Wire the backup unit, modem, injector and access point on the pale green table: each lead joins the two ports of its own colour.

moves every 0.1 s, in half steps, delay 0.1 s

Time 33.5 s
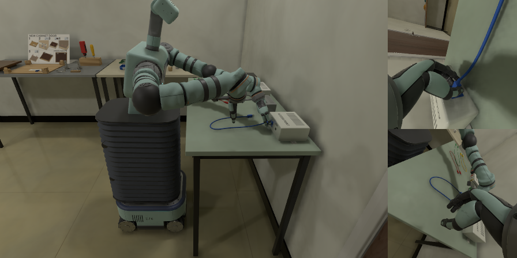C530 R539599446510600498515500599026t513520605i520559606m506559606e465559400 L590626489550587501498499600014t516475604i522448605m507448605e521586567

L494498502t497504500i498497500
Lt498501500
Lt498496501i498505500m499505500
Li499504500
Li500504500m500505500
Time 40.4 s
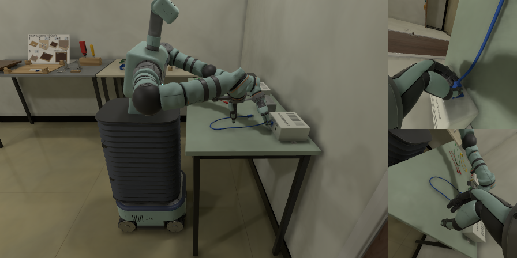C530 R539599446510600498515500599026t513520605i520559606m506559606e465559400 L590626489550587501498499600015t515475604i520447605m507448605e521587567

hold
Lt498501500
Lt499496500i500503500m499503500
Lt499495500i500505500m499505500
Lt500495500i500505500m500505500
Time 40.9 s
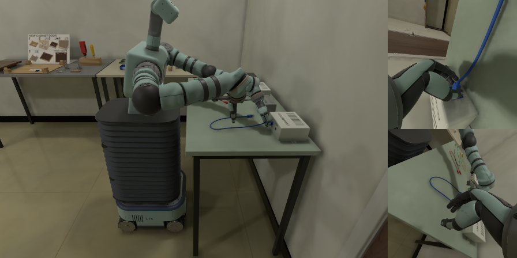C530 R539599446510600498515500599026t513520605i520559606m506559606e465559400 L589626489550587501498499600019t513477604i520445605m506445605e521587567

Lt500496500i500506500m500505500
Lt500501500i500506500m500505500
Li500501500m500503500
Lt501492498i499503498m500503498
Lt502483495i498505497m500505497
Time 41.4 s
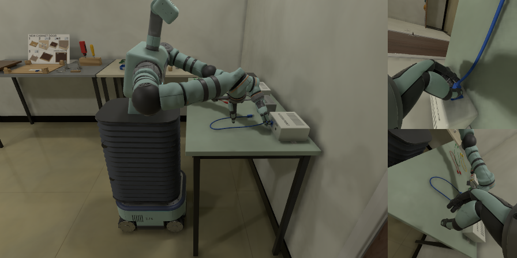C530 R539599446510600498515500599026t513520605i520559606m506559606e465559400 L589626489550587501498500600013t513476605i521451606m505450606e521587567

Lt502478493i498508497m499507496
L496496502t502480493
Li498510497m499509496
hold
Lt502482493
Lt502477490i498512495m500511494
L498496504t505464480i497518491m499517490
L500496504t507458472i496522488m498521487
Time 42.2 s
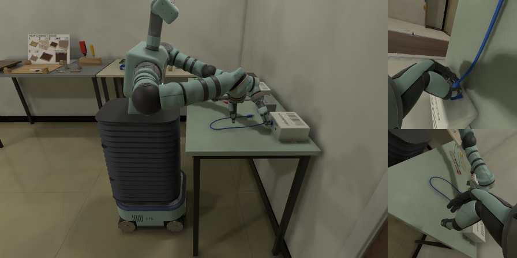C530 R539599446510600498515500599026t513520605i520559606m506559606e465559400 L589626489550587501498500600009t513473604i520451605m506451605e521587567

L504498506i496523488
L510498507t507458472i498524488m498521487
L513498509
L515500511
L517502511
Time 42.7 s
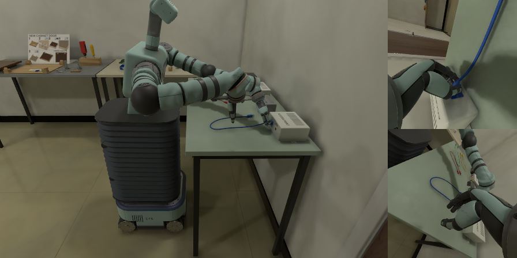C530 R538598446510599498515500599026t513520605i520559606m506559606e465560400 L590626489550587501499500600008t515471604i521451605m506451605e521586566

L517502511
hold
hold
L504498506t501476489i497513495m499512494
L496494502t499500500i500501500m500501500
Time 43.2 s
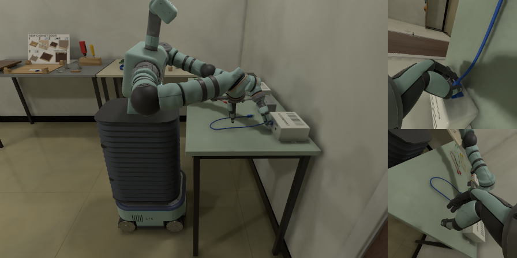C530 R538598446510599498515500599026t513520605i520559606m506559606e465560400 L590626489550587501499500600008t516471604i521450606m506450605e521586565

L496494500t500501500i500499500m500499500
Lt500501500i499498500m499499500
L494496502t500501500i499498500m499498500
L492498502t500502499i500497499m500498499
L492498502t499504500i500495500m500494500
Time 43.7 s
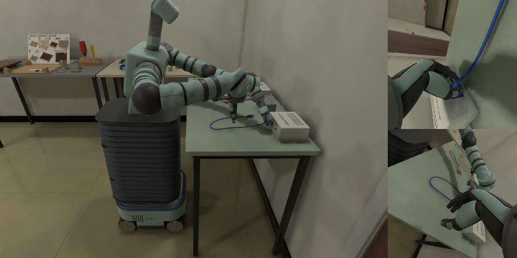C530 R539599446510600498515500599026t513520605i520559606m506559606e465560400 L590626489550587501498499600014t516475604i521448606m506448605e521587567

Lt497504500i499496500m500496500
Lt497502500
Lt498497500i499504500m499503500
Lt499495500i499506500m499505500
Li500506499
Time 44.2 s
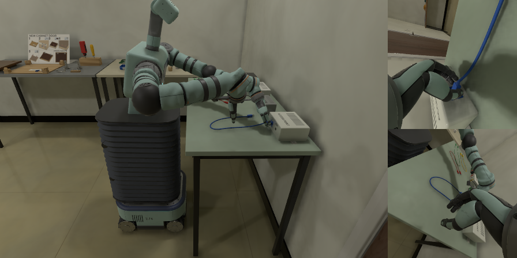C530 R539599446510600498515500599026t513520605i520559606m506559606e465559400 L589626489550587501498499600019t513477604i520445606m506445605e521587567

Lt500496500i500507499m500505500
Lt500502500i500506500m500505500
Li499500500m500505500
Lt500495499i499502499m500501499
Lt501486496i499504497m500503497
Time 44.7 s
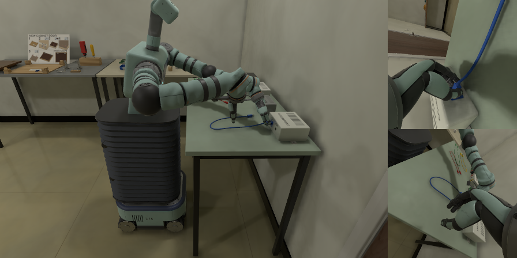C530 R539599446510600498515500599026t513520605i520559606m506559606e465559400 L589626489550587501498500600014t513477604i520451606m505451606e521587567

Lt502480494i499509497m499507496
Li498509497m499508496
Lm499509496
Li498510496
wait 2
L498496504t503471487i497515494m500513493
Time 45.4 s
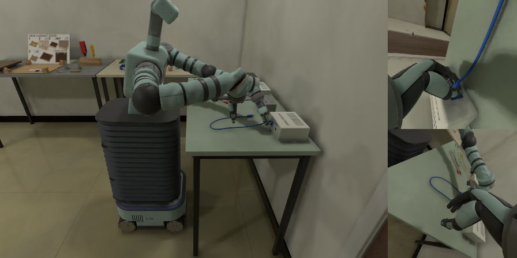C530 R539599446510600498515500599026t513520605i520559606m506559606e465559400 L589626489550587501498499600010t513473604i520451605m505451605e521587567

L500496504t506459475i495521489m499520488
L504498506t506459473i495522488
L508498508t506458472i495524487m497521487
L511498509m498522487
L515500511t505459473m498522487
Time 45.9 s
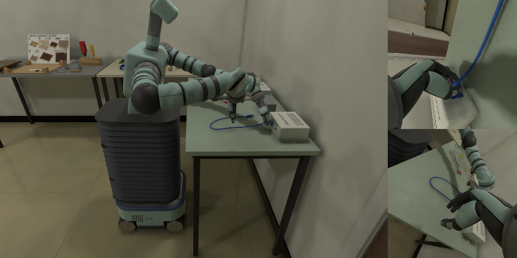C530 R538598446510599498515500599026t513520605i520559606m506559606e465560400 L590626489550587501499500600008t514472604i520451605m506451605e521586566

L517500511
L517500513
hold
L517502511
hold
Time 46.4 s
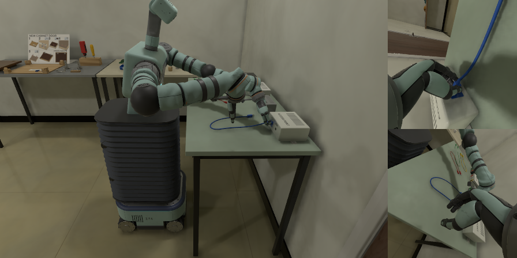C530 R538598446510599498515500599026t513520605i520559606m506559606e465560400 L590626489549587501499500600008t515471604i520451605m506451605e521586565

hold
L504498506t503467483i496519492m498517491
L496494502t501488496i499507498m499506498
L496494502t500501500i499500500m499500500
Li498499500m499499500
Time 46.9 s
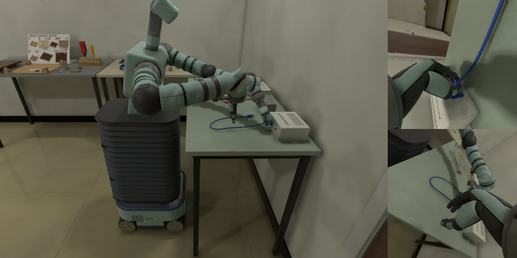C530 R539599446510600498515500599026t513520605i520559606m506559606e466560400 L590626489550587501499500600010t515473604i522451606m507450605e521586566

L494496502t500501499i499498499m500498499
L492498500t500501499i499498499m500498499
Lt500504500i499495500m499495500
Lt499504500i500495500
Lt498503500
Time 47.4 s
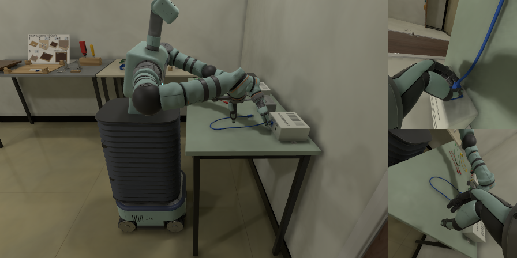C530 R539599446510600498515500599026t513520605i520559606m506559606e465559400 L589626489550587501498500600018t515476604i520446605m506446605e521587567

Lt498496501i500505500m500505500
Lt498496501i500505500m500505500
Li500505500m500505500
Lt499500500i500506500m500505500
Lt500500499i500505500m500505500
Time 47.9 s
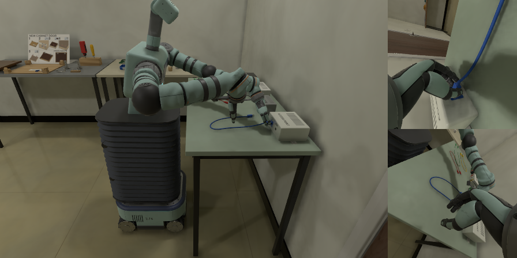C530 R539599446510600498515500599026t513520605i520559606m506559606e465559400 L589626489550587501498499600014t513475605i520449605m505449605e521587567

Li500506500m500503500
Lt501491498i499502498m500502498
Lt501483496i498505498m500505497
Lt502477493i498507496m499508496
Lt502480493m499508496
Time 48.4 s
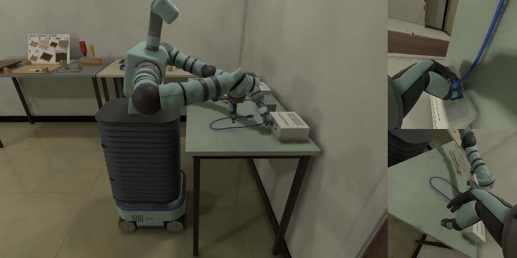C530 R539599446510600498515500599026t513520605i520559606m506559606e465559400 L589626489550587501498499600011t513474604i520451605m506451605e521587567

Li498510496m499509495
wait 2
L498496504t503476491i498512496m500511495
L500498504t505464480i497519491m499517490
L504498506t507458473i496523488m498521487
L508498508t506458472
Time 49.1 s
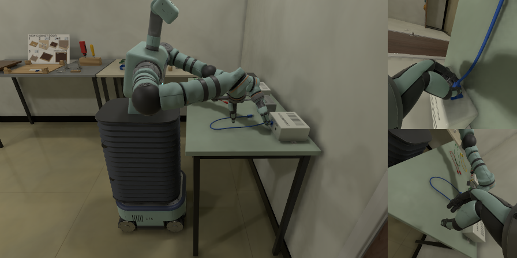C530 R538599446510600498515500599026t513520605i520559606m506559606e465559400 L589626489550587501498500600009t513473604i519451605m506451605e521587567

L513500509t506458472i497524487m498522486
L515500511i496524487
L517502513t506458472m497522487
hold
L517502513
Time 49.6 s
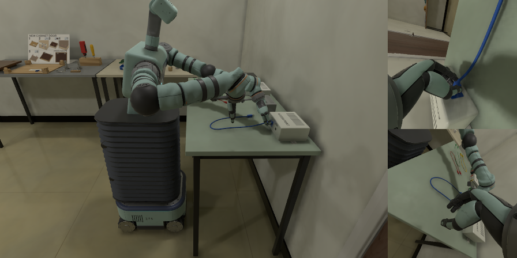C530 R538598446510599498515500599026t513520605i520559606m506559606e465560400 L590626489550587501499500600008t515471604i520451605m506451605e521586566

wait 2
L515502511t504460475i495523489m497521488
L513500509t502466481i496519491m497518490
L507500510t501470485i496517493m498516492
L502498508t501473488i496515494m498514493
L498496504t501476489i497514494m499513493
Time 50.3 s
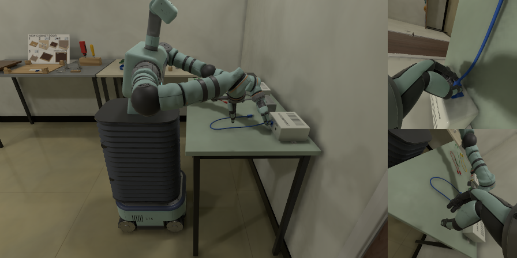C530 R538599446510600498515500599026t513520605i520559606m506559606e466560400 L590626489550587501499500600009t515471604i520450606m506450605e521586566

L496494502t501477490m502512494
L494494502t501478491i499513495
L492494502t501479492i498512496m498512495
Lm499511495
Lt502480492i498511496
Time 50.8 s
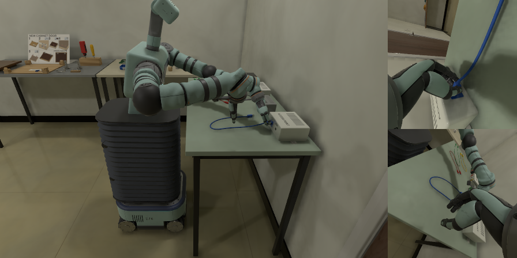C530 R539599446509600498515500599026t513520605i520559606m506559606e465560400 L589626489550587501498499600010t514472604i520450606m505450605e521587567

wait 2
Lt501490497i499505498m500505498
Lt499500500i499500500m499500500
Lt500501500i499499500m500499500
Lt500501500i499498500m500498500
Lt500501500i500498500m500498500
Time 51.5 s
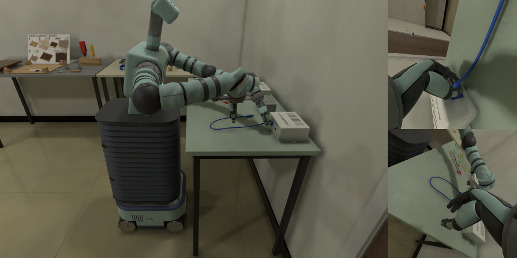C530 R539599446510600498515500599026t513520605i520559606m506559606e465559400 L589626489550587501498499600013t513475605i520449606m505449606e521587567

Lt500502500i500497500m500497500
Lt500507500i500492500m500493500
Li500493499m500494499
Lt500504499i500495499
Lt499501500i500499500
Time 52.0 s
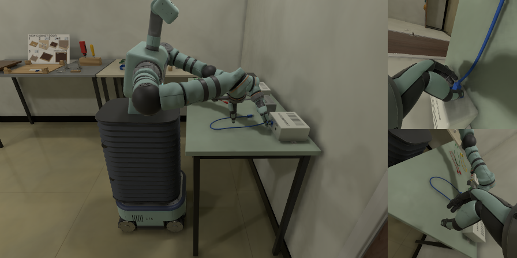C530 R539599446510600498515500599026t513520605i520559606m506559606e465559400 L589626489550587501498499600026t513480605i520442605m505442605e521587567

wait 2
L494492502t500499500
L490484503
L482468503e509490516
L468444504e513484523
L462426502
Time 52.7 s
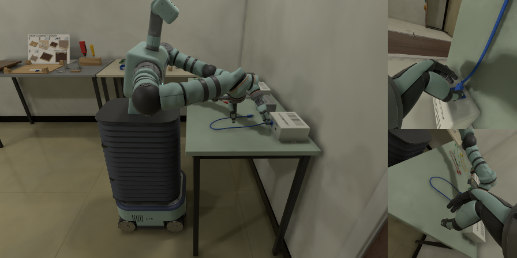C530 R539599446510600498515500599026t513520605i520559606m506559606e465559400 L587622489550587501498500600026t513480605i520441606m505441605e523586570

L460420502
L464430502
L476450501
L486472501
hold
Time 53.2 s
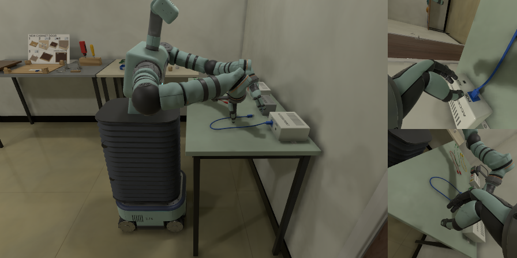C530 R539599446510600498515500599026t513520605i520559606m506559606e465559400 L578605489550587501498500600026t513480605i520441606m505441605e525581575

hold
hold
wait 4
L499498510498498504500
L501502520499494512500
L504504536499488524500
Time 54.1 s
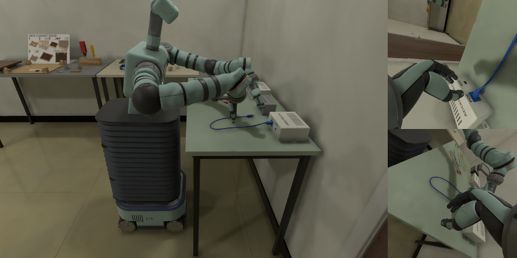C530 R539599446510600498515500599026t513520605i520559606m506559606e465559400 L578604489549587501498500600026t513480605i520441606m505441605e526581576

L505506552498484534500
L508510564494480542500
L510514570493476546500
L510516574491476547500
L508516572489478547500
